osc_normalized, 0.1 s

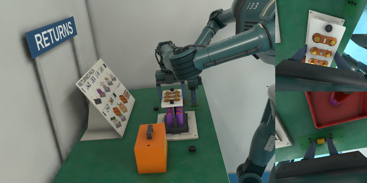R 320 -319 24, 0 0 -100, 1 -100 0, 36. L 416 -90 137, 0 -1 -100, -100 1 0, 84. Base. Camera 366 1053 593, 16 -93 -34, -98 -11 -15

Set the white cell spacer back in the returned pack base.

[0.000, 0.000, -0.016, 0.000, 0.000, 0.000, 0.35, 0.000, 0.000, 0.000, 0.000, 0.000, 0.000, -0.35, 0.000, 0.000, 0.000]
